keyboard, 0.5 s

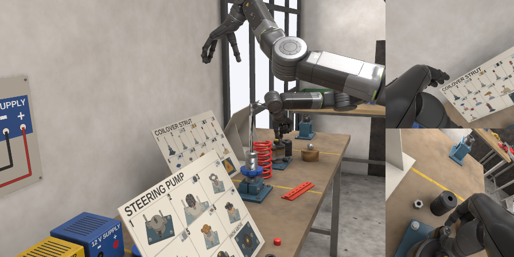R 384 460 1649, 0 100 0, 60 0 80, 7, tips 15 31 124, 17 61 126, 7 45 62, -10 42 56, -22 42 51. L 104 65 1317, 0 100 0, 88 0 -47, 96, tips 15 12 123, 21 -106 124, 4 -106 125, -13 -107 122, -28 -104 102. Base. Camera 567, -1 23 97, 100 5 0

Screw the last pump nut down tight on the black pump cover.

R> f1 q53 z7 thumb 1 -5 0 index 0 3 0
